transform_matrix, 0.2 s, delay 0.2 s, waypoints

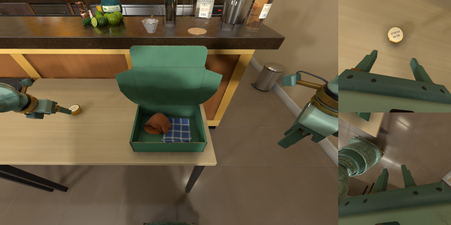R 351 -315 232, 0 -1 -100, 65 -76 0, 34. L 564 503 97, 49 1 -87, 2 -100 0, 85. Base. Head 0 49. Camera 177 0 534, 66 0 -75, 0 -100 0
right matrix: 0.760 0.650 0.000 0.351 0.650 -0.760 -0.006 -0.315 -0.004 0.004 -1.000 0.232; gripper: 0.034
left matrix: 0.870 0.016 0.493 0.564 0.012 -1.000 0.011 0.503 0.493 -0.004 -0.870 0.097; gripper: 0.085
base: 0.000 0.000 0.000
head: 0.000 0.848

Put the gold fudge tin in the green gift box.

right matrix: 0.760 0.650 -0.001 0.351 0.650 -0.760 -0.005 -0.315 -0.004 0.003 -1.000 0.232
left matrix: 0.880 0.023 0.474 0.638 0.019 -1.000 0.013 0.511 0.474 -0.003 -0.881 0.081
base: 0.000 0.000 -0.001
head: 0.015 0.848
